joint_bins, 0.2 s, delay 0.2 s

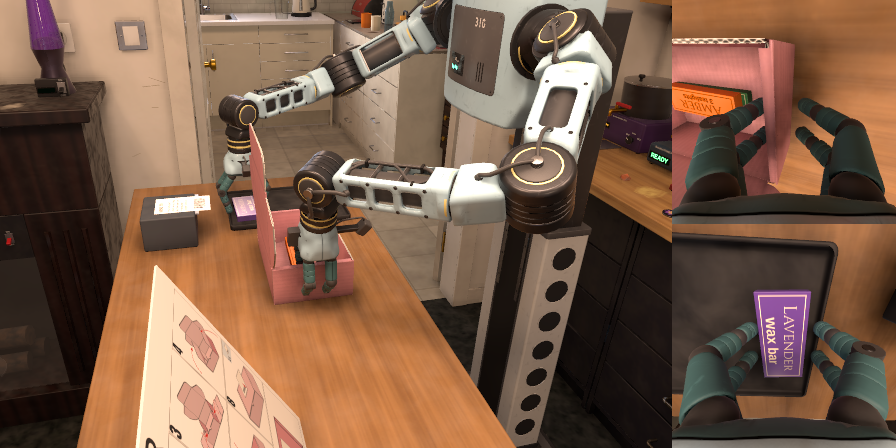R joints 52 28 -61 66 57 -85 28, 544 -220 26, 0 0 -100, 100 5 0, 57, tips 18 -35 131, 19 39 131, -19 40 131, -19 -39 131. L joints 43 47 -60 95 72 -75 -50, 459 174 47, 1 -26 -96, -1 96 -26, 28, tips 18 22 131, 19 -22 131, -19 -22 131, -19 21 131. Torso joints 814. Base. Camera 623 974 570, -22 -86 -45, -97 24 1

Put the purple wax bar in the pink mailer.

128 129 128 129 128 128 128 136 128 128 128 128 128 128 128 128 128 128 130 127 128 128 128 128 128 128 128 64 128 128 128 128 128 128 128 128 128 128 128 128 128 128 128 128
